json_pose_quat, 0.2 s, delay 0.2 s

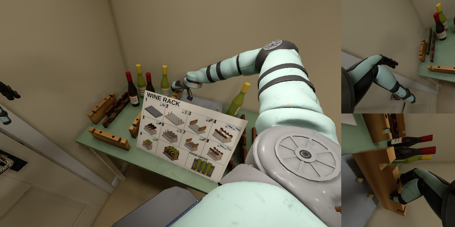R 578 -411 136, 35 -44 -83, 79 62 1, 17, tips 13 23 104, 20 53 105, 5 53 105. L 477 176 379, 0 0 -100, -100 0 0, 81, tips 13 10 103, 18 -89 104, 3 -90 105. Base. Head -32 46. Camera 84 -44 607, 56 -36 -74, -52 -85 2
{"right": {"position": [0.578, -0.411, 0.136], "rotation": [0.265, 0.420, 0.859, -0.124], "gripper": 0.017, "thumb": [0.013, 0.023, 0.104], "index": [0.020, 0.053, 0.105], "middle": [0.005, 0.053, 0.105]}, "left": {"position": [0.477, 0.176, 0.379], "rotation": [0.001, 0.707, -0.707, -0.002], "gripper": 0.081, "thumb": [0.013, 0.010, 0.103], "index": [0.018, -0.089, 0.104], "middle": [0.003, -0.090, 0.105]}, "base": [0.000, 0.000, 0.000], "head": [-0.551, 0.800]}

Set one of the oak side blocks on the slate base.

{"right": {"position": [0.572, -0.421, 0.120], "rotation": [0.268, 0.415, 0.860, -0.127], "gripper": 0.002, "thumb": [0.014, 0.040, 0.099], "index": [0.019, 0.044, 0.102], "middle": [0.005, 0.045, 0.102]}}
